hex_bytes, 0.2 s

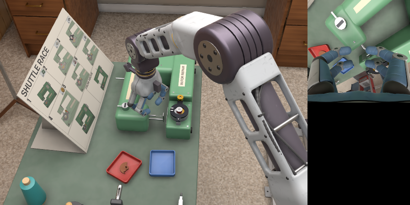R -56 889 773, 0 100 1, 67 -1 74, 30, tips 19 -23 131, 18 23 131, -18 23 131, -18 -23 131. Base. Camera 999, -3 75 66, 100 4 0

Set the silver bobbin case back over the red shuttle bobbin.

9966E0813800800800C33800800800800800800800800800800800800800800800
